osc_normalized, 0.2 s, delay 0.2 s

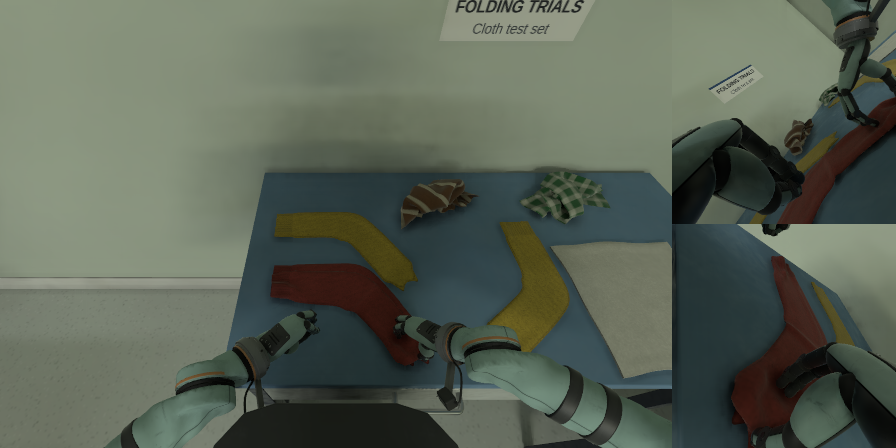R 294 -149 815, 1 1 -100, 78 63 1, 42, tips 12 12 104, 17 66 105, 4 66 105. L 301 42 882, 40 -41 -82, -58 58 -57, 0, tips 11 -34 103, 19 -40 105, 4 -40 105. Base. Head 0 48. Camera 96 0 1444, 63 0 -78, 0 -100 0

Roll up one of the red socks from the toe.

[0.011, 0.009, 0.004, 0.004, -0.005, 0.000, 0.35, 0.000, 0.013, 0.000, 0.000, -0.018, 0.000, 0.000, -0.023, -0.001, 0.000, 0.000, 0.000, 0.000, 0.000, 0.000, 0.99, 0.000, 0.000, 0.000, 0.000, 0.000, 0.000, 0.000, 0.000, 0.000, 0.000, 0.000, 0.000, 0.000, 0.000]
